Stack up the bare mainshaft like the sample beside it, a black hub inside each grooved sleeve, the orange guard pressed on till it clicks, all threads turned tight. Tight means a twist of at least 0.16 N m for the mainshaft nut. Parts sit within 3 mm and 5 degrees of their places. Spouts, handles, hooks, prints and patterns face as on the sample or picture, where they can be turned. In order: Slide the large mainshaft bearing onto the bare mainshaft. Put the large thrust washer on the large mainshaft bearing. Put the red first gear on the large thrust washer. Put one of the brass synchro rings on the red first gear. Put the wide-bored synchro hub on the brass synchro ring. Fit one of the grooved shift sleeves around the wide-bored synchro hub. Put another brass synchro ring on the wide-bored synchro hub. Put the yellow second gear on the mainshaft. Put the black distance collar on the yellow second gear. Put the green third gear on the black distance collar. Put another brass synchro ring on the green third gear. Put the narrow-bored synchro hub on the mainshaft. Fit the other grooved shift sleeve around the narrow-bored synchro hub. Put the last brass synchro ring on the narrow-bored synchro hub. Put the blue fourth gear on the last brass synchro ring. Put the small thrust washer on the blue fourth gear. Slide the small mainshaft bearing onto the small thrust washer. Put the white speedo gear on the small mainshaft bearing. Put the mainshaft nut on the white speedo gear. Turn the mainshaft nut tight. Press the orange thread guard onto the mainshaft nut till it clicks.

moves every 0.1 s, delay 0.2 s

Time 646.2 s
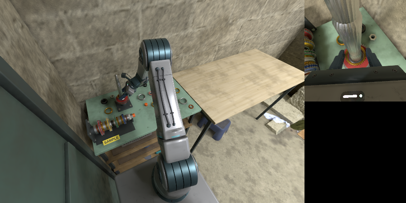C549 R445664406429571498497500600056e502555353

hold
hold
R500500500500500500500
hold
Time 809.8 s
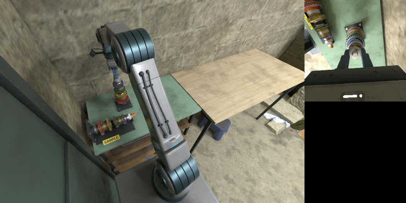C549 R447620407501600500496500600029e486540331

hold
hold
R500501500500500500516
hold
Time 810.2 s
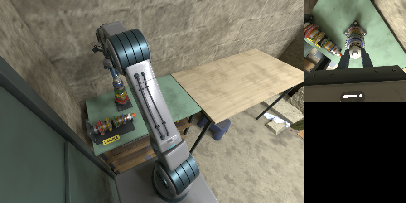C549 R447620407501600500523500597029e485540330

hold
hold
hold
R500500500501485500500
R500500500501464500500
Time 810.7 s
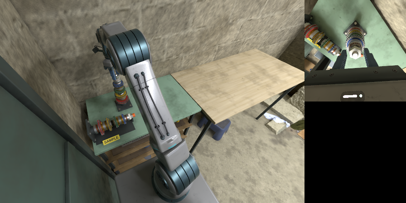C549 R447620407501600500523500597045e485540330

R500499500500451500500
R501499500500447500500e513500508
R501500500500446500500
R501499500500446500500
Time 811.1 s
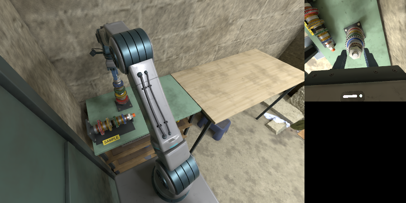C549 R447620407501600500469500595045e488540332

R500499500500446500500
R500500500500447500500
R500500500500447499500
R500500500500446499500
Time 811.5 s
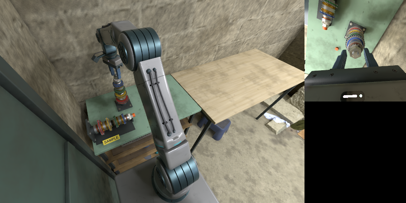C549 R447620407500600500410500543045e493540334

R499500500500446500500
R500500500500447500500
R500500500500447500500
R500500500500446500500e513503509
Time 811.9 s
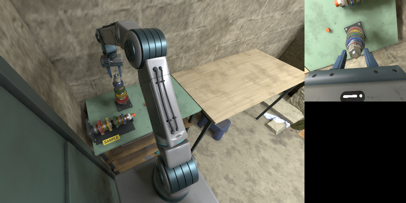C549 R447620407500600500406500465045e497541337

R500500500500446500500
R501500500500447500500
R500500500500447500500
R500500500501446500500
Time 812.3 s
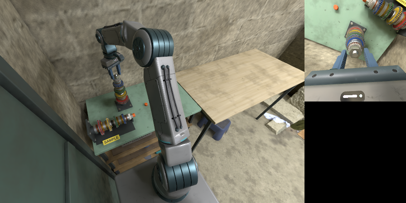C549 R447620407500600500461500408045e501543340

R500500500501446500500
R500500500500446499500
R500500500500447499500
R500500500500447500500
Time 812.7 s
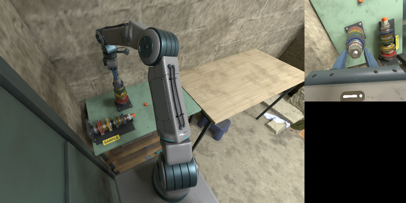C549 R447620407500600500539500408045e505544343

R500499499500446500500e512508510
R500500500500446500500
R501500501500447500500
R500500500500447500500
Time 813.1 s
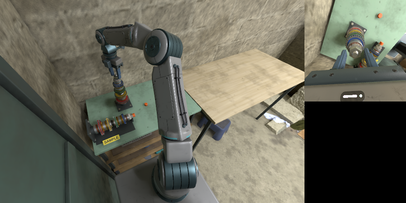C549 R447620407500600500593499465045e510547347

R500500500500460500500
R500500500500482500500
hold
hold
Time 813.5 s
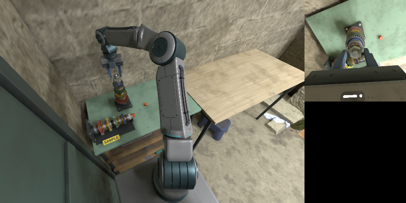C549 R447620407500600499596500529045e513550350

R500500500500500500470
hold
hold
R500500500
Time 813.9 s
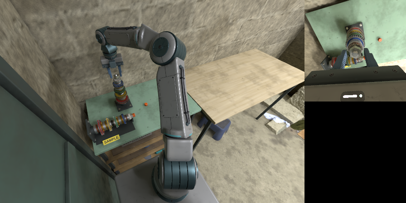C549 R447620407500600500596500530029e513550350

hold
R500500500500515500500
R500500500500537500500
R500500500500550500500
R500501500500554500500
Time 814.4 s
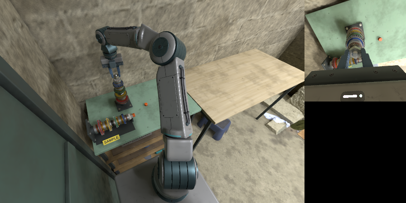C549 R447620407500600500599500514029e511549348

R500501500500554500500e492493493
R500501500500554500500
R500501500500555500500
R500501500500555500500
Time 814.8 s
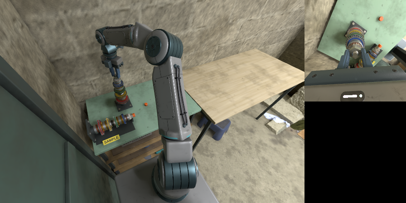C549 R447620407501600500579499438029e507546345

R500501500500554501500
R500501500500554501500
R500501500500555501500
R500501500500555500500
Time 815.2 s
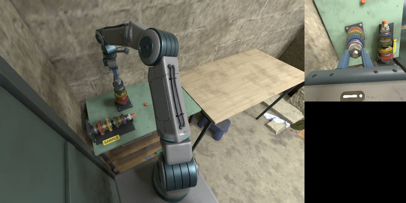C549 R447620407501600500509500400029e503543341

R500501500500554500500
R500501500500554501500e493498494
R500501500500555500500
R500501500500555500500
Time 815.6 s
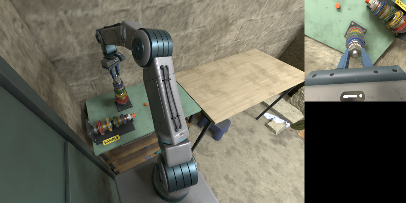C549 R447620407501600500433500426029e498542338

R500501500500555501500
R500501500500554501500
R500501500500554500500
R500501500500555501500
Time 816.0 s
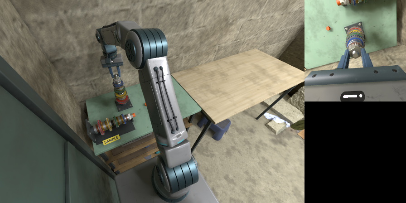C549 R447620407501600500400501498029e494540335

R500501500500555501500
R500501500500554500500
R500501500500554501500
R500501500500555501500e494499496
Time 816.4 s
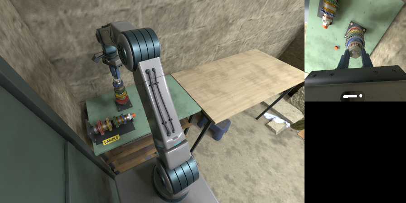C549 R447620407501600500430501572029e489540332

R500501500500555500500
R500501500500554501500
R500501500500540501500
R500501500500519500500
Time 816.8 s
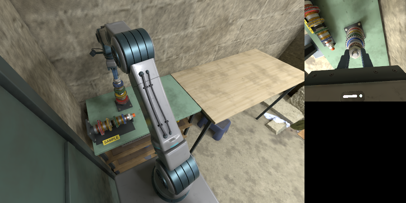C549 R447620407501600500505500600029e485540330

hold
hold
R500501500500499500516
hold
